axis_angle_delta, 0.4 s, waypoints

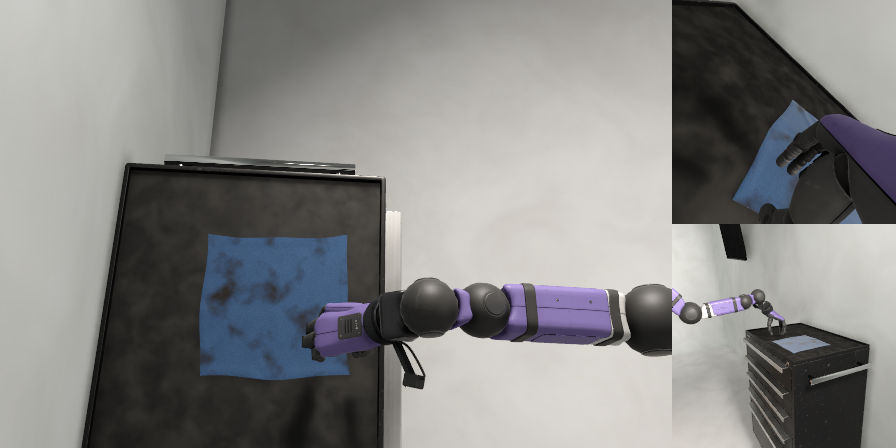R 678 40 1016, -4 0 -100, 100 5 -4, 42, tips 15 19 122, 21 76 123, 4 76 123, -12 76 120, -28 78 107. Camera 737 280 2152, -4 -37 -93, -100 -3 6

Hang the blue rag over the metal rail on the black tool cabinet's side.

position: 0.2 0.2 -4.3; rotation: -0.01 0.07 -1.00 0.6; gripper: 4.2; thumb: 0.0 0.0 0.0; index: 0.0 0.0 0.0; middle: 0.0 0.0 0.0; ring: 0.0 0.0 0.0; little: 0.0 0.0 0.0
